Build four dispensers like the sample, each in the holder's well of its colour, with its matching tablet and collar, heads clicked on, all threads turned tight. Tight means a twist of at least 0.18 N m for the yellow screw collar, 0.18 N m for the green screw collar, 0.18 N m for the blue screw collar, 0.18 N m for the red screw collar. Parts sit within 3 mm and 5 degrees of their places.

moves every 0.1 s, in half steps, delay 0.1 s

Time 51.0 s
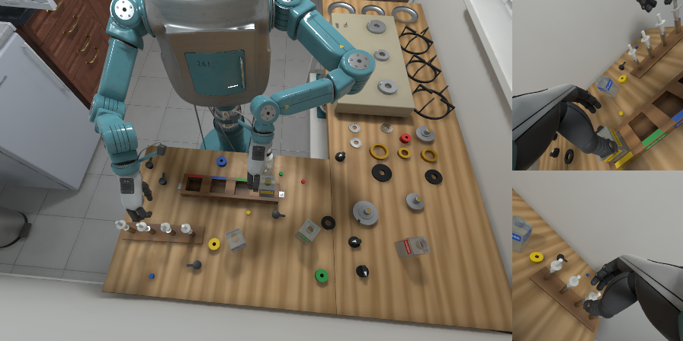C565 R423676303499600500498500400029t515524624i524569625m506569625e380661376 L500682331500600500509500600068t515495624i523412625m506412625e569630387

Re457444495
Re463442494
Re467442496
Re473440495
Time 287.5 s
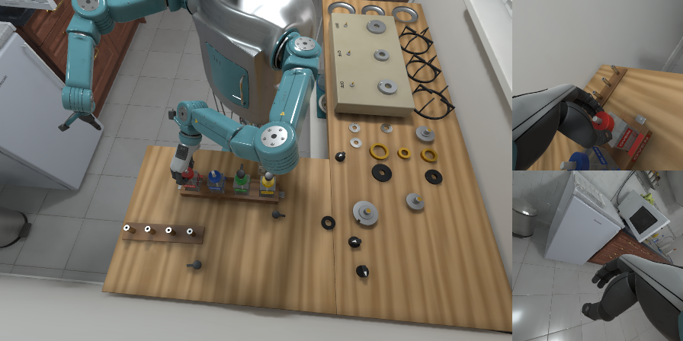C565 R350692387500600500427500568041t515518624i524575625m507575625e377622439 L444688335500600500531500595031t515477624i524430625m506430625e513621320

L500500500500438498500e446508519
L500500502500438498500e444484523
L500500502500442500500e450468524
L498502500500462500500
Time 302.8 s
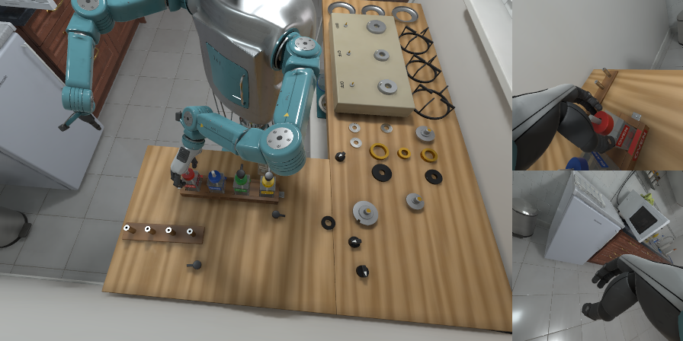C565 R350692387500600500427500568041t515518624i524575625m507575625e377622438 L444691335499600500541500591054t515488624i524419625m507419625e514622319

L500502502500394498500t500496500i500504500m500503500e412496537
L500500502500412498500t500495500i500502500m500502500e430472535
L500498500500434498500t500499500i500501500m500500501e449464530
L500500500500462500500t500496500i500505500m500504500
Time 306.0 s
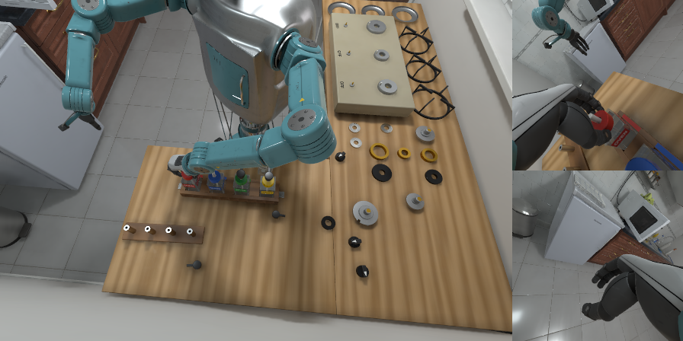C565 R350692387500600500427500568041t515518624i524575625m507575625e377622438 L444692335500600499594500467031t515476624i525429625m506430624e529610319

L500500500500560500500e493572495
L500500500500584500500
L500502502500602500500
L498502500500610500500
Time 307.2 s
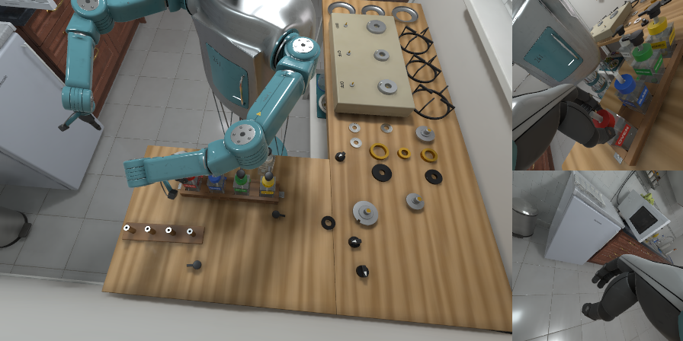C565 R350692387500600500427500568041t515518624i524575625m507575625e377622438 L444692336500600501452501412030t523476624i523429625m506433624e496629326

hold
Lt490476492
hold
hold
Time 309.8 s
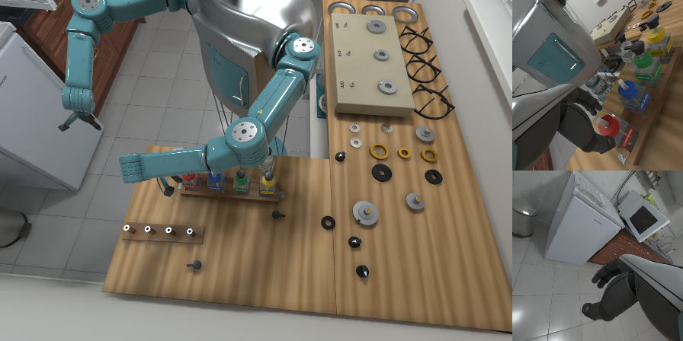C565 R350692387500600500427500568041t515518624i524575625m507575625e377622438 L444684335500600500451500413054t515488624i524419625m507419625e496626326

L504430479500470500500t500495500i500505500m500505500
L506466463500444500500t500495500
L507494453500424500500t500499500i500501500m500500501e557498475
L508512449500414500500t500493499i500503499m500503499e567502474
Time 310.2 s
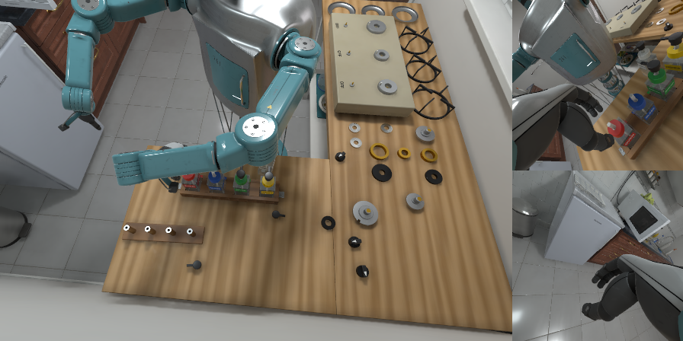C565 R350692387500600500427500568041t515518624i524575625m507575625e377622438 L445671330500600499478499402046t515484624i524423626m507423625e502619324

L508522447500412500500t500499500i500502500m500502500e576506477
L508526445502412500500t500495500i500503500m500504500e576510481
L507528443500410500500t501487498i500507499m500507499e577506485
L507526443500410500500t500501500i500499500m500499500
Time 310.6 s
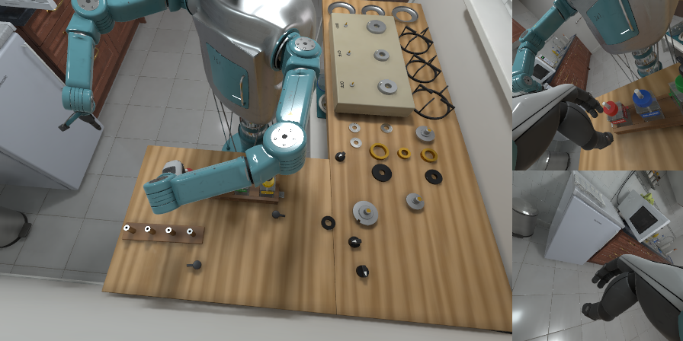C565 R350692387500600500427500568041t515518624i524575625m507575625e377622438 L447676318501600500543500410039t515480624i523426625m506426625e517620319

L510524444500412502500m500498500
L510526444500412502500i500496501
L508526445498410500500e552488500
L506526445498410500500e541476503
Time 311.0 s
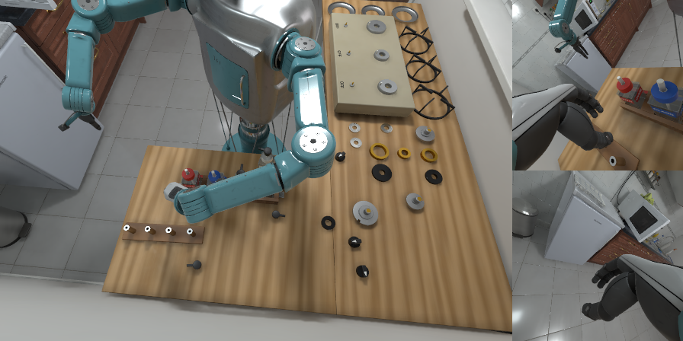C565 R350692387500600500427500568041t515518624i524575625m507575625e377622438 L449682306500600500590500457041t515481624i524425626m507425625e532621317

L506524447500414502500e525474503
L508524449500418502500e508470503
L506522451500424500500e495462505
L505520455500428500500e486472504
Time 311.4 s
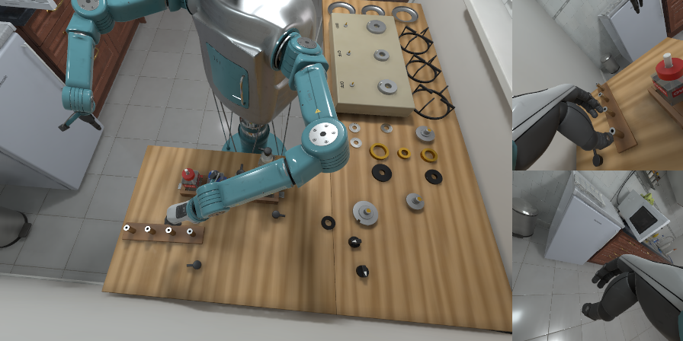C565 R350692387500600500427500568041t515518624i524575625m507575625e377622438 L450688294500600500598500518042t515482624i524425626m507425625e538616318

L505520457500428500500e490508499
L504524451500420500500e491536495
L507526443498410500500e473532495
L507526441498408500500e453522497
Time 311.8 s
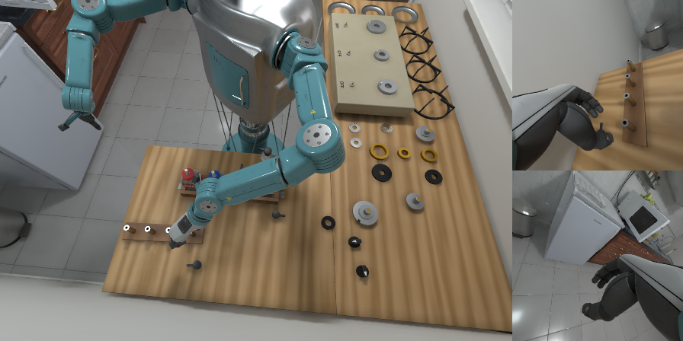C565 R351692387500600500427500568041t515518624i524575625m507575625e377622438 L452693284500600501573499569042t515482624i524425626m507425625e536616318

L505524443498410500500e442516501
L506528449498412500500e432522504
L507532457498420500500e428526506
L505536471500442498500
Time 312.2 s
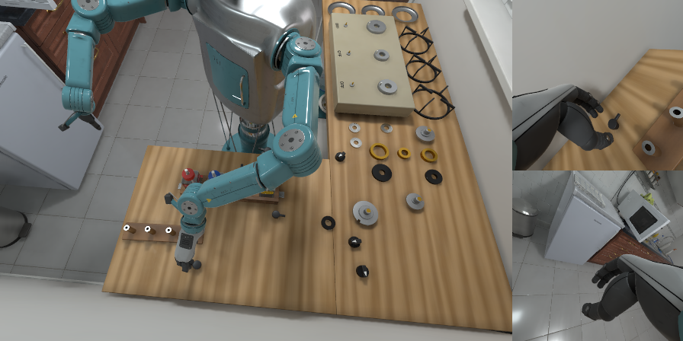C565 R350692387500600500427500568041t515518624i524575625m507575625e377622438 L453698273499600500516500599042t515482624i524425626m507425625e524621318

L502536486500466498500
L499522494
L500508498498496500500
hold
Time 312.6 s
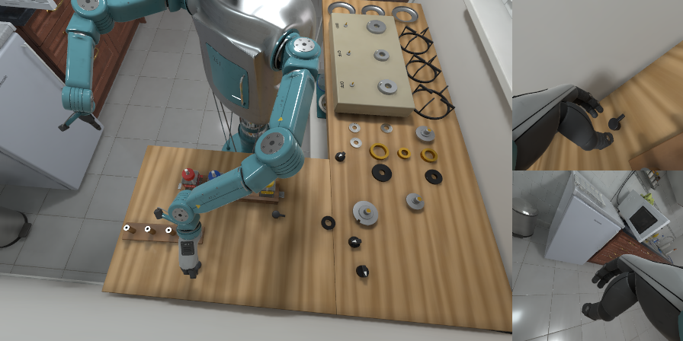C565 R350692387500600500427500568041t515518624i524575625m507575625e377622438 L454704269500600500494500600042t515482624i524425626m507425625e515626319

L500500502
hold
hold
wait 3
L501518488502498500500
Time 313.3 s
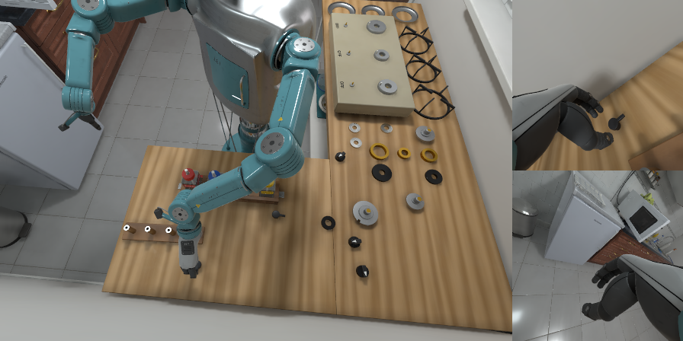C565 R350692387500600500427500568041t515518624i524575625m507575625e377622438 L454704270500600499493501600042t515482624i524425626m507425625e515626319

L499536476
L498544480
L499544490t500497500i500504499m500502500
L500540498t500495500i500506499m500504500
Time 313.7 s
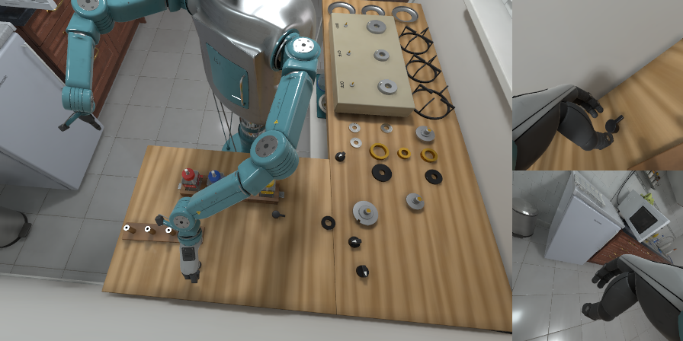C565 R350692387500600500427500568041t515518624i524575625m507575625e377622438 L454710266500600501492499600042t515482624i524425626m507425625e512631320

L502536500t500493500i500508500m500507500
L500522500t500489500i500510500m500511500
L500510500t500492500i500507500m500507500
Lt500494499i500502499m500502499
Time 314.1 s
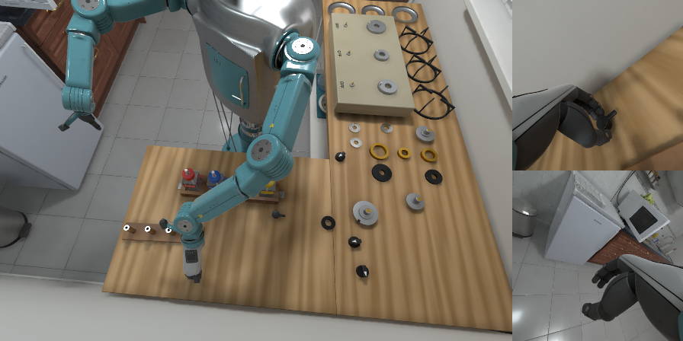C565 R350692387500600500427500568041t515518624i524575625m507575625e377622438 L454718266500600500493500600026t515474624i524433625m507433625e510636321

Lt501486496i499505498m500504498
Lt502478492i498510497m499509496
Lt502478492i498512497m499510496
Lt502478492i498514496m499512496
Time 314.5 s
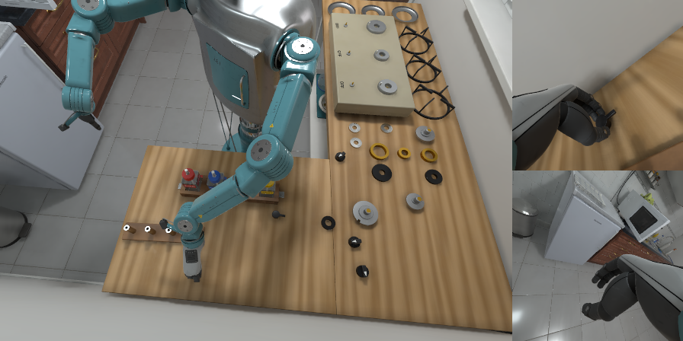C565 R350692387500600500427500568041t515518624i524575625m507575625e377622438 L454718266500600500493500600020t515469624i524434625m506435625e510636321

hold
hold
hold
hold
hold
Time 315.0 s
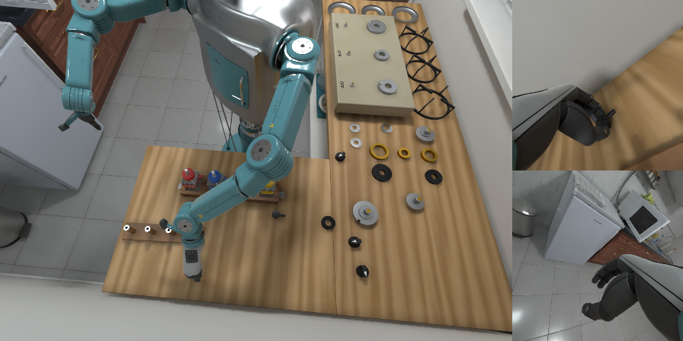C565 R350692387500600500427500568041t515518624i524575625m507575625e377622438 L454718266500600500493500600019t515469624i523435625m506436625e510636321

hold
L500502500
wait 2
L500474500e504478496
L500446504e515458492
L498420514500508500500e533446488
L494414533502520500500e543442487
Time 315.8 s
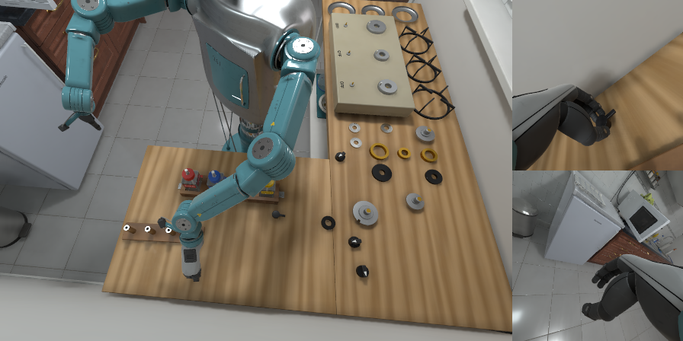C565 R350692387500600500427500568041t515518624i524575625m507575625e377622438 L454712266500600500493500600019t515469624i523435625m506436625e511632320

L488424556502540500500e559442489
L485438576500558500500e561452491
L484448588500566500500e560462495
L483450593502568500500e556464499
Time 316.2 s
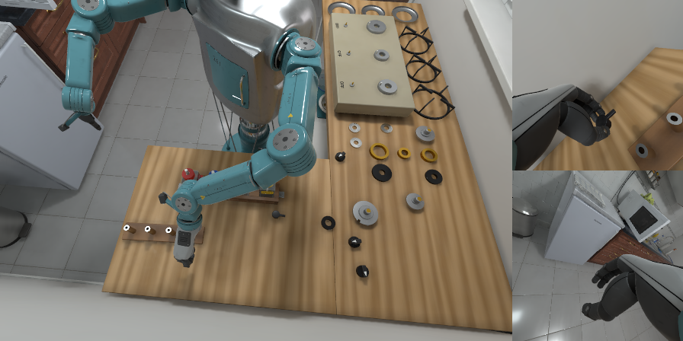C565 R350692387500600500427500568041t515518624i524575625m507575625e377622438 L452698275500600500515500599019t515469624i523435625m506436625e523620318

L481452595502568502500
L481452595502570500500
L481450595502570500500
Re500500500 L481452595502568500500e521474506
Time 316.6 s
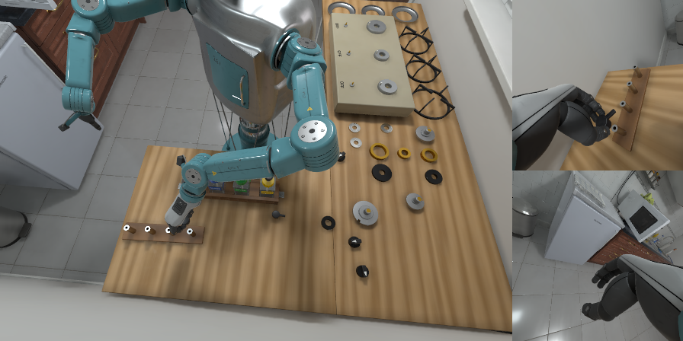C565 R350692387500600500427500568041t515518624i524575625m507575625e377622438 L447685298500600500566500575019t515469624i523435625m506436625e533613318

L479452595502568502500e513472507
L479452593502570502500e503476506
L481454591502568500500e496480504
L482458587500564500500e490484503
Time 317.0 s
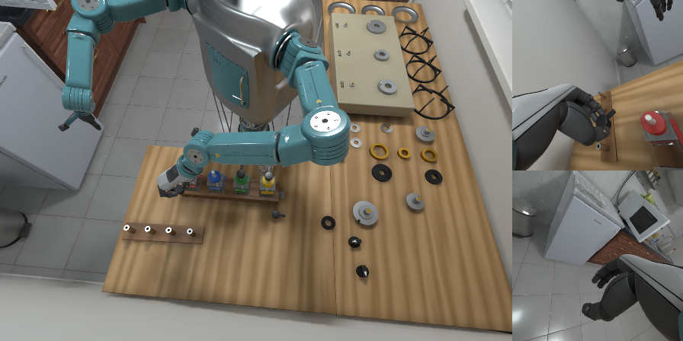C565 R350692387500600500427500568041t515518624i524575625m507575625e377622438 L443675318500600500594500533019t515469624i523435625m506436625e537608319

L487488564500550500500e484500500
L490514535502532502500e488508497
L495518513502516500500e494510497
L498506502
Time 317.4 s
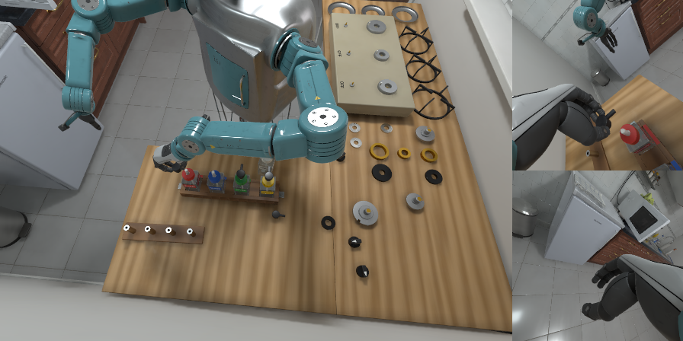C565 R350692387500600500427500568041t515518624i524575625m507575625e377622438 L441671332500600500600500498019t515469624i523435625m506436625e534607319

L500502500502500500500
hold
hold
hold
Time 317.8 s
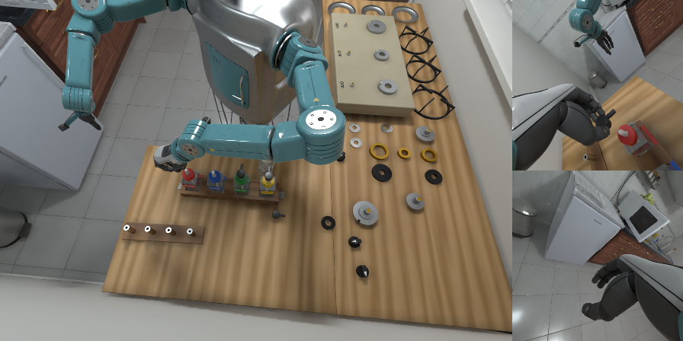C565 R350692387500600500427500568041t515518624i524575625m507575625e377622438 L440672333500600501600500494019t515469624i523435625m506436625e534608319

Lt501478492
hold
hold
hold
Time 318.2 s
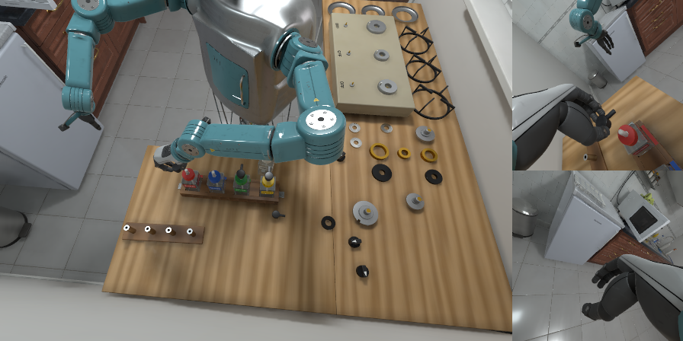C565 R350692387500600500427500568041t515518624i524575625m507575625e377622438 L440672333500600501600500494019t515469624i523435625m506436625e534608319

hold
L513510509498506500500
L524520513498510500500
L522524512498508500500
L515522508500506500500
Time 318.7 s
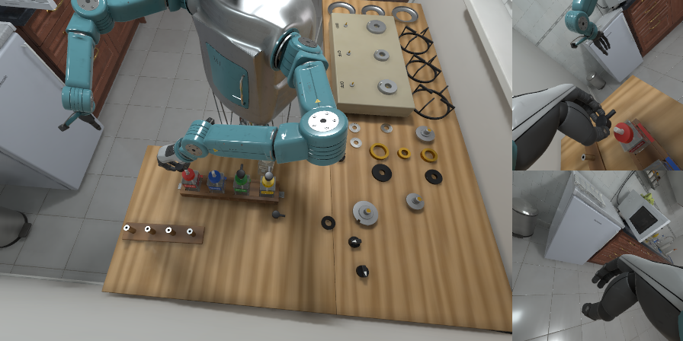C565 R350692387500600500427500568041t515518624i524575625m507575625e377622438 L443674334500600500600500490019t515469624i523435625m506436625e536609319

L507522505
L502522502
L500520500
L500524500
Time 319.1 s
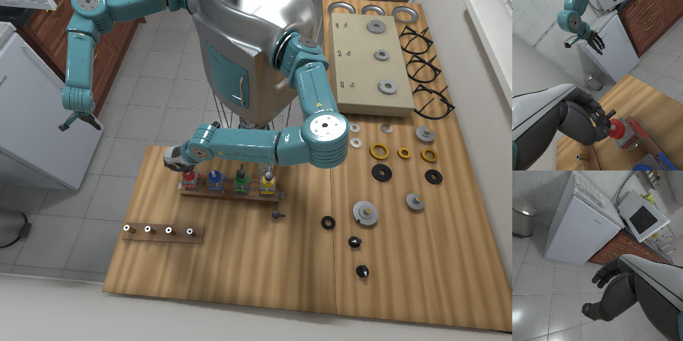C565 R350692387500600500427500568041t515518624i524575625m507575625e377622438 L445679335500600500599500488019t515469624i523435625m506436625e537611319

L500528500500500498500
L502530500
L502530500t503476491i499511496
hold
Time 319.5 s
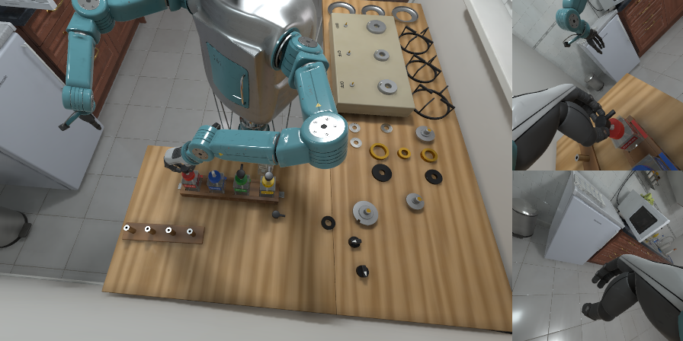C565 R351692387500600500427500568041t515518624i524575625m507575625e377622438 L444680335499600499599501488019t514471624i523436625m505437624e536612318

hold
hold
L504532500
L504538500
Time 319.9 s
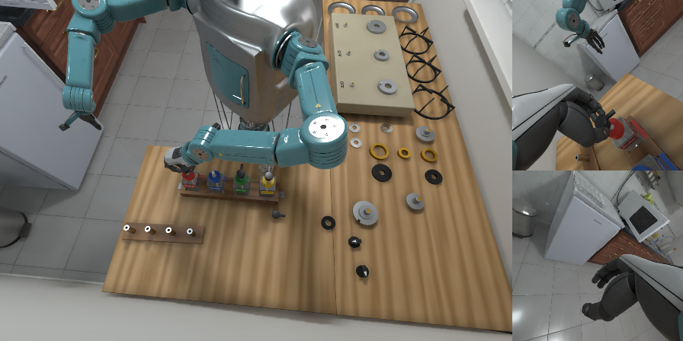C565 R351692387500600500427500568041t515518624i524575625m507575625e377622438 L444680335499600499599501488018t514471623i524437624m505437624e536612318

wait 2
L504528500
hold
L504526500
L504516500
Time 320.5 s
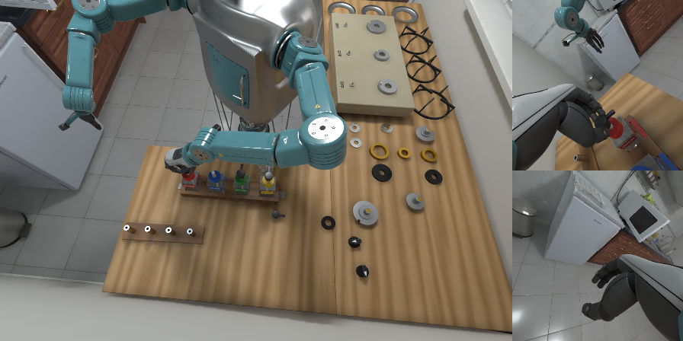C565 R351692387500600500427500568041t515518624i524575625m507575625e377622438 L444682335499600499599501488019t514471623i524437624m505438623e536613318

L504506500e498490500
L502496500e498488502
L502488500
L502486500
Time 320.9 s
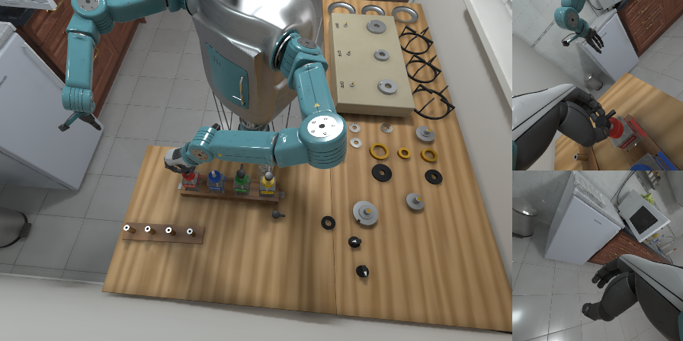C565 R350692387500600500427500568041t515518624i524575625m507575625e377622438 L445681335500600500599500488019t514470623i524436624m505437624e536611318

hold
hold
hold
hold
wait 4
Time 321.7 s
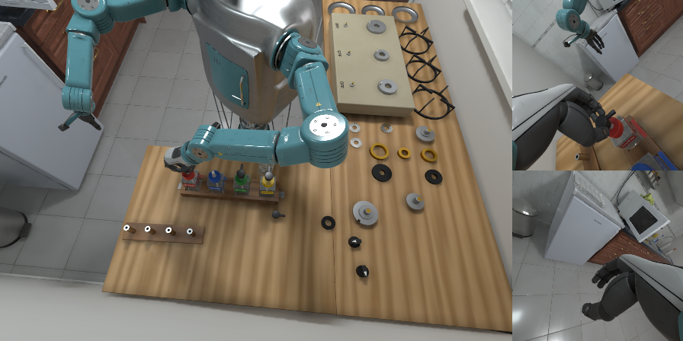C565 R350692387500600500427500568041t515518624i524575625m507575625e377622438 L445679335500600500599500488019t514470623i524436624m505437624e537611319

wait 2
L500504500t502488497i499506499m500505498
L500508500t500501500i500501500m500501500
Li500499500m500499500
Lt500501500i500498500m500498500
Lt500501500i500498500m500497500
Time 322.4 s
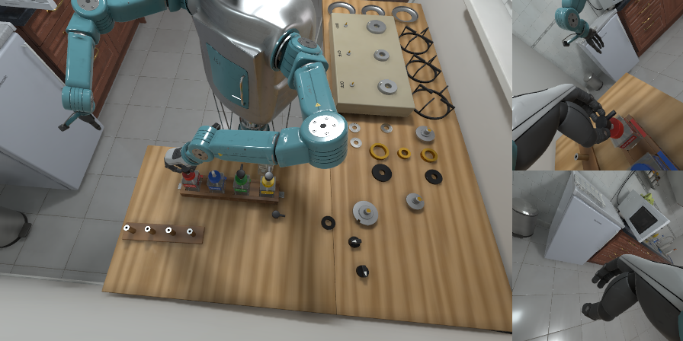C565 R350692387500600500427500568041t515518624i524575625m507575625e377622438 L445680335500600500599500488022t514473624i524435625m505436625e536611319

Lt500502500i500497500m500497500
Lt500508500i500491500m500491500
Lt501508500i500492500
Lm501494500
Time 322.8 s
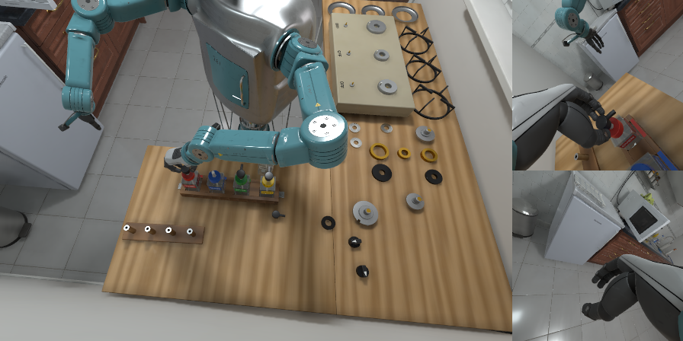C565 R350692387500600500427500568041t515518624i524575625m507575625e377622438 L445680335500600500599500488027t514474624i524432625m506433625e536611319

hold
Lt500501501m501499501
hold
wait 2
R512500478500494500500 L500486500
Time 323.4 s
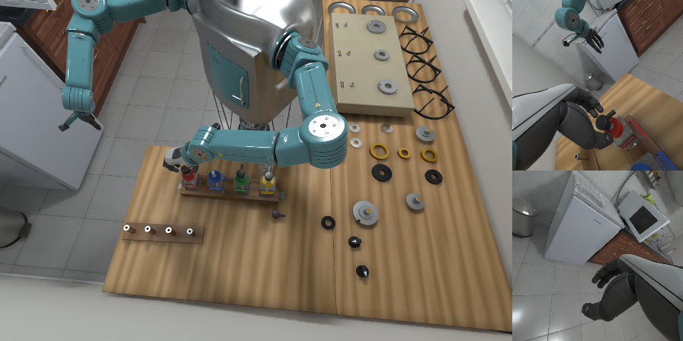C565 R350692387500600500427500568041t515518624i524575625m507575625e377622438 L445680335500600500599500488042t515482625i524425625m507425626e536611319

R527500457500486500500 L500468500
R541500435500480500500 L500454498
R549500420500476500500 L500448500
R552502415500474500500 L500454500
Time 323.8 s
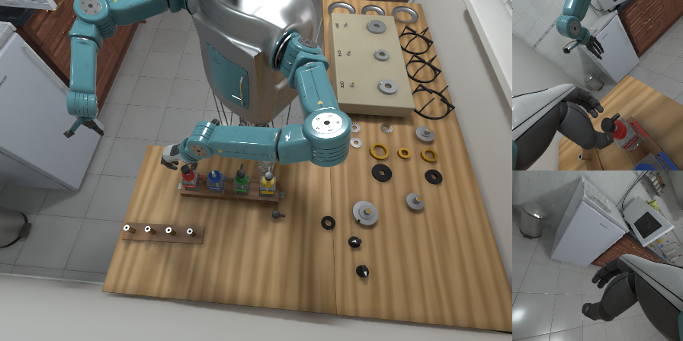C565 R354692381500600500422500563041t515518624i524575625m507575625e381623433 L445676335500600500599500488042t515482625i524425625m507425626e537609319

R549502420500476502500 L500466500
R539500435500480500500 L500482500
R529500452500484500500
R513500474
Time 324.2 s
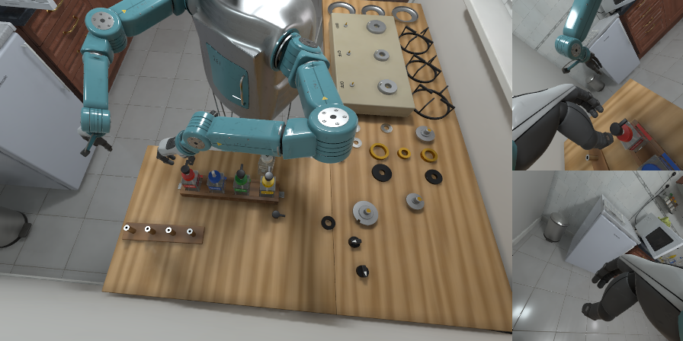C565 R366692362500600501411500546041t515518624i524575625m507575625e391625420 L445667335500600500599500488042t515482625i524425625m507425626e539607320

R505500491498498500500
R500500500
hold
hold
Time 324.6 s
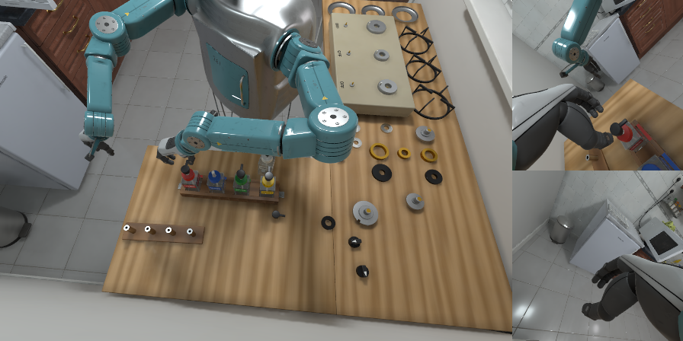C565 R368692358500600500410500543041t515518624i524575625m507575625e393626418 L445667335500600500599500488042t515482625i524425625m507425626e539607320

B499500505
B498501513
B496502522
B494502531
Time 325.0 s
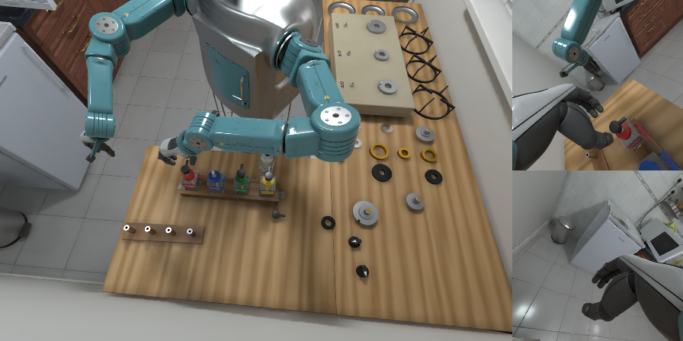C565 R369692356500600500409500542041t515518624i524575625m507575625e394626417 L447667335500600500599500490042t515482625i524425625m507425626e541607321

B493502540
L500500500 B492502547
B491503554
B489503560
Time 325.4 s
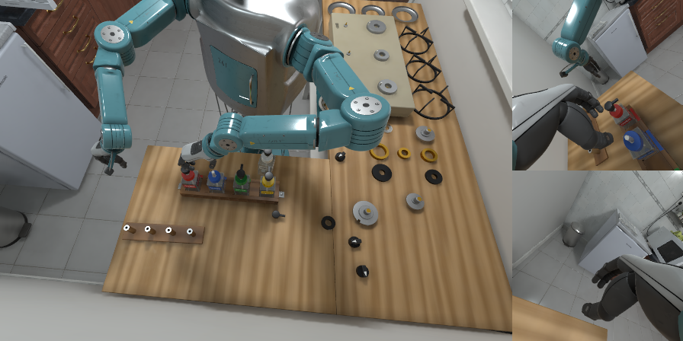C565 R384692343500600500405500530041t515518624i524575625m507575625e401626406 L463667331500600500600500502042t515482625i524425625m507425626e558607328

B488503566
B487504571
B487504574
B487504576
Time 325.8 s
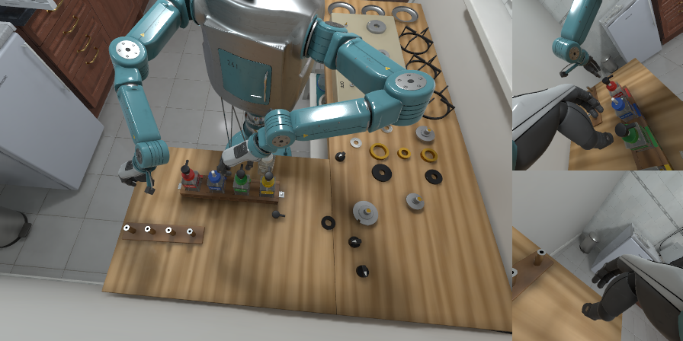C565 R411692325500600500401500511041t515518624i524575625m507575625e415626390 L492667329500600500598500522042t515482625i524425625m507425626e586607346

B486504578
B486504579
B486504578
B487504576
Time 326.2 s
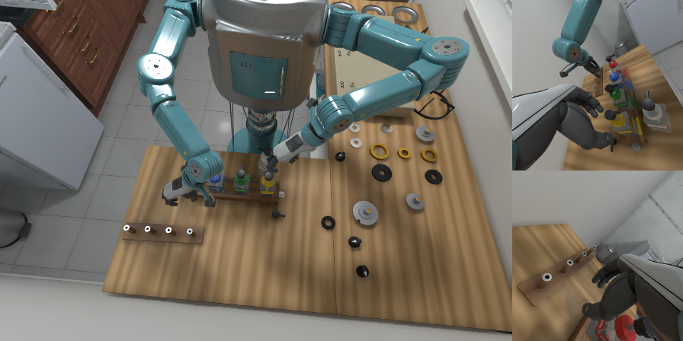C565 R449692311500600500401500486041t515518624i524575625m507575625e436626375 L526667334500600500589500545042t515482625i524425625m507425626e612607374

B487503573
B488503569
B489503565
B489503560
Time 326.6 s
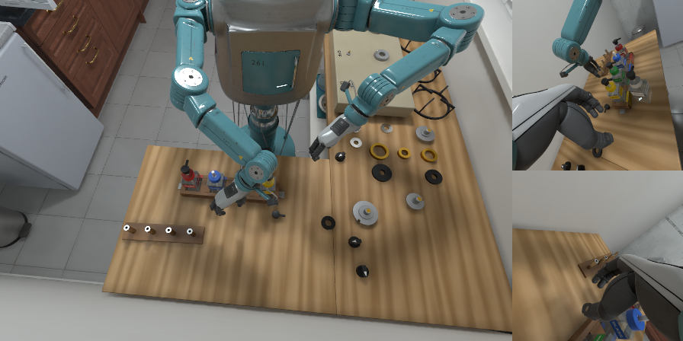C565 R486692307500600500407500464041t515518624i524575625m507575625e459626366 L555667347500600500577500564042t515482625i524425625m507425626e631607405

B490503553
B492503545
B494502537
B495502529
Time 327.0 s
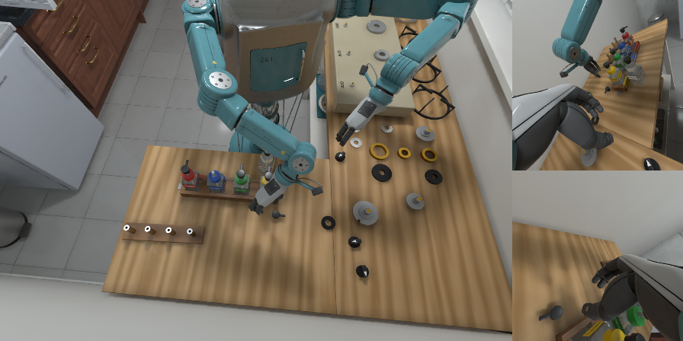C565 R513692309500600500414500449041t515518624i524575625m507575625e477626363 L575667361500600500565500576042t515482625i524425625m507425626e639607431

B497501521
B498501512
hold
hold
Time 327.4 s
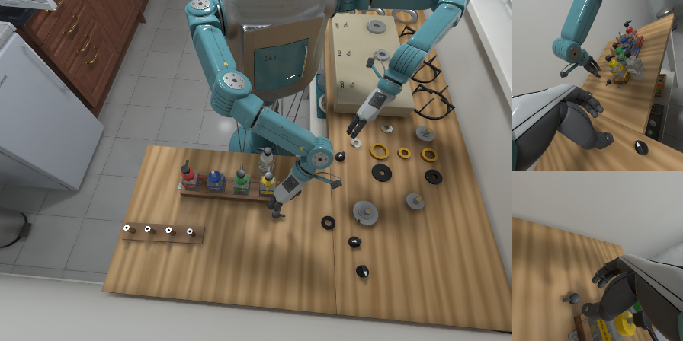C565 R524692311500600500418500443041t515518624i524575625m507575625e484626363 L582667367500600500559500580042t515482625i524425625m507425626e642607441

R496526498 B500500500
R492550499
R492558499500502500500
R494548499
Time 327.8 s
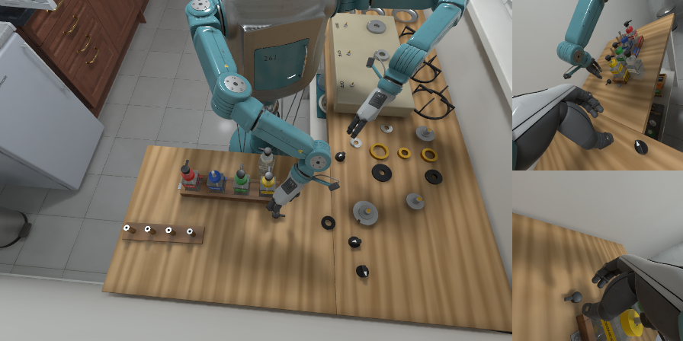C565 R523697311500600500418500443041t515518624i524575625m507575625e484629363 L582667367500600500559500581042t515482625i524425625m507425626e642607441

R496530498
hold
R500500500
hold
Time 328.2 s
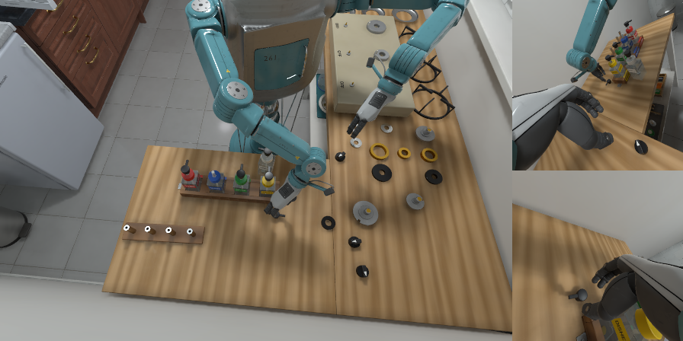C565 R522704311500600500418500443041t515518624i524575625m507575625e485633363 L582667367500600500559500581042t515482625i524425625m507425626e642607441

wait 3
R502500500
hold
R502500502
hold
